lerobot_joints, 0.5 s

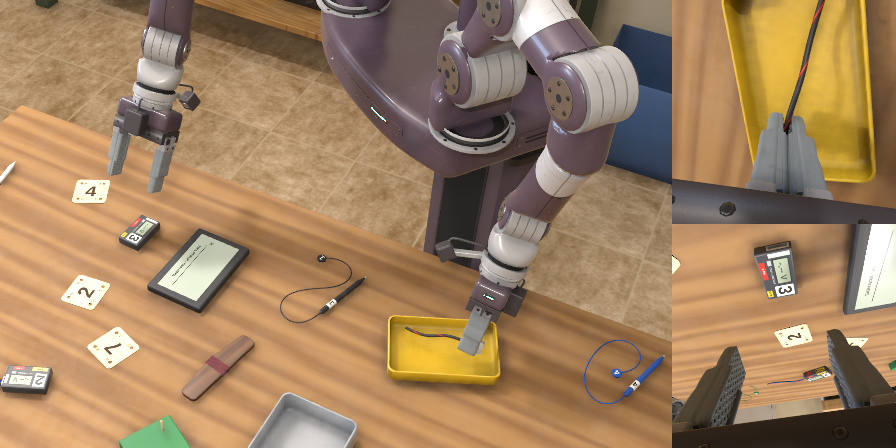R joints -5 39 21 107 -45 -19 18, 508 -93 129, 43 28 -86, -56 83 -1, 70. L joints 87 23 65 111 -38 -37 75, 153 387 44, 38 15 -91, -71 -59 -39, 5. Torso joints 777. Base. Camera 767 1068 1190, -34 -62 -71, -89 46 3
{"right_j1.pos": -5.5, "right_j2.pos": 38.8, "right_j3.pos": 20.5, "right_j4.pos": 106.7, "right_j5.pos": -45.1, "right_j6.pos": -19.4, "right_j7.pos": 18.3, "right_grip.pos": 75, "left_j1.pos": 87.1, "left_j2.pos": 23.4, "left_j3.pos": 65.4, "left_j4.pos": 111.1, "left_j5.pos": -38.0, "left_j6.pos": -36.9, "left_j7.pos": 75.0, "left_grip.pos": 5, "t1.pos": 777.2, "forward.pos": 0.0, "left.pos": 0.0, "turn_left.pos": 0.0}

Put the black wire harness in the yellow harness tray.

{"right_j1.pos": -5.5, "right_j2.pos": 38.8, "right_j3.pos": 20.5, "right_j4.pos": 106.7, "right_j5.pos": -45.1, "right_j6.pos": -19.4, "right_j7.pos": 18.3, "right_grip.pos": 75, "left_j1.pos": 87.1, "left_j2.pos": 27.6, "left_j3.pos": 67.1, "left_j4.pos": 106.5, "left_j5.pos": -36.9, "left_j6.pos": -37.9, "left_j7.pos": 73.7, "left_grip.pos": 16, "t1.pos": 777.4, "forward.pos": 0.0, "left.pos": 0.0, "turn_left.pos": 0.0}
